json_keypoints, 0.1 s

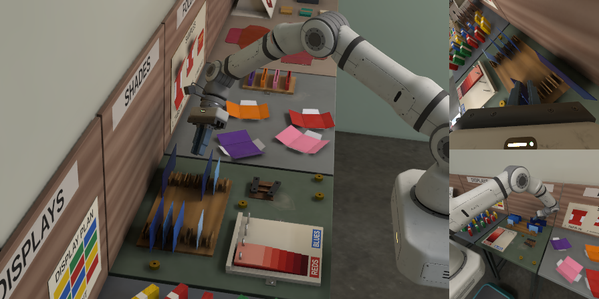R 687 -185 128, 14 67 -73, 77 -53 -34, 14. Base. Camera 413 1366 1067, 11 -85 -51, -99 -16 5
{"arm": {"points": [670.3, -265.0, 215.1, 673.5, -175.6, 133.4, 699.7, -193.6, 121.7]}, "base": [0.0, 0.0, 0.000]}

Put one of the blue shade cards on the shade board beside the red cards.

{"arm": {"points": [700.0, -285.4, 223.7, 699.1, -204.1, 133.8, 728.1, -219.6, 125.9]}, "base": [0.1, 0.0, 0.000]}
